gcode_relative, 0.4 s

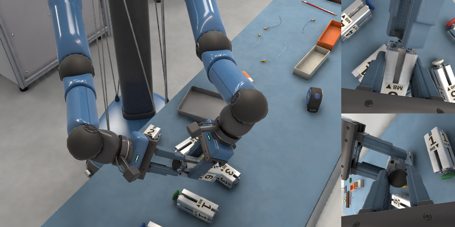R 744 47 153, 5 87 -48, 51 -44 -74, 29. L 744 92 134, 0 -50 -86, -100 0 0, 40. Camera 1245 -43 870, -68 11 -73, 16 99 0

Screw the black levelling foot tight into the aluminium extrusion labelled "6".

T1 G91 G1 X0.4 Y0.1 Z0.4 A-0.3 B-5.8 C3.0 S35.2
T2 G91 G1 X0.0 Y0.0 Z0.0 A0.0 B0.0 C0.0 S29.7
